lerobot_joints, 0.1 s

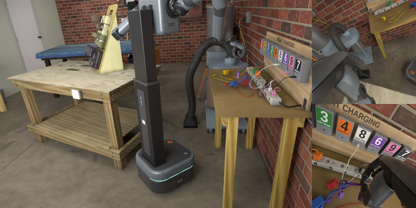R joints 38 113 -96 137 6 -51 147, 379 -436 1089, 15 10 -98, 54 -84 0, 0, tips 18 36 107, 24 50 110, 6 45 63, -14 43 56. L joints -44 31 63 132 87 -102 -34, 178 521 1202, -20 -4 -98, -92 34 18, 71, tips 17 13 122, 29 -104 124, 6 -44 75, -13 -40 67. Torso joints 898. Base. Camera -871 -1417 1438, 46 80 -39, 84 -53 -8
{"right_j1.pos": 37.9, "right_j2.pos": 113.4, "right_j3.pos": -96.0, "right_j4.pos": 136.7, "right_j5.pos": 6.3, "right_j6.pos": -50.6, "right_j7.pos": 146.8, "right_grip.pos": 0, "right_thumb_x.pos": 18.1, "right_thumb_y.pos": 36.3, "right_thumb_z.pos": 107.5, "right_index_x.pos": 24.1, "right_index_y.pos": 49.6, "right_index_z.pos": 109.6, "right_middle_x.pos": 5.6, "right_middle_y.pos": 45.1, "right_middle_z.pos": 63.5, "right_ring_x.pos": -13.6, "right_ring_y.pos": 43.4, "right_ring_z.pos": 56.1, "left_j1.pos": -43.7, "left_j2.pos": 31.0, "left_j3.pos": 63.3, "left_j4.pos": 132.0, "left_j5.pos": 87.0, "left_j6.pos": -101.6, "left_j7.pos": -33.7, "left_grip.pos": 73, "left_thumb_x.pos": 16.6, "left_thumb_y.pos": 13.1, "left_thumb_z.pos": 121.7, "left_index_x.pos": 28.8, "left_index_y.pos": -103.9, "left_index_z.pos": 124.2, "left_middle_x.pos": 5.6, "left_middle_y.pos": -43.9, "left_middle_z.pos": 74.7, "left_ring_x.pos": -13.1, "left_ring_y.pos": -40.2, "left_ring_z.pos": 66.7, "t1.pos": 897.9, "forward.pos": 0.0, "left.pos": 0.0, "turn_left.pos": 0.0}

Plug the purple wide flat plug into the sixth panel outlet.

{"right_j1.pos": 38.5, "right_j2.pos": 111.8, "right_j3.pos": -95.4, "right_j4.pos": 135.4, "right_j5.pos": 8.3, "right_j6.pos": -50.9, "right_j7.pos": 145.4, "right_grip.pos": 0, "right_thumb_x.pos": 18.3, "right_thumb_y.pos": 43.6, "right_thumb_z.pos": 104.2, "right_index_x.pos": 23.1, "right_index_y.pos": 41.5, "right_index_z.pos": 103.3, "right_middle_x.pos": 5.6, "right_middle_y.pos": 45.1, "right_middle_z.pos": 63.4, "right_ring_x.pos": -13.4, "right_ring_y.pos": 42.7, "right_ring_z.pos": 56.5, "left_j1.pos": -42.9, "left_j2.pos": 32.2, "left_j3.pos": 62.0, "left_j4.pos": 131.8, "left_j5.pos": 86.3, "left_j6.pos": -101.2, "left_j7.pos": -32.5, "left_grip.pos": 73, "left_thumb_x.pos": 16.7, "left_thumb_y.pos": 12.9, "left_thumb_z.pos": 122.2, "left_index_x.pos": 28.8, "left_index_y.pos": -105.8, "left_index_z.pos": 124.2, "left_middle_x.pos": 5.6, "left_middle_y.pos": -43.4, "left_middle_z.pos": 74.8, "left_ring_x.pos": -13.1, "left_ring_y.pos": -40.2, "left_ring_z.pos": 66.8, "t1.pos": 897.9, "forward.pos": -34.1, "left.pos": -0.1, "turn_left.pos": 0.3}
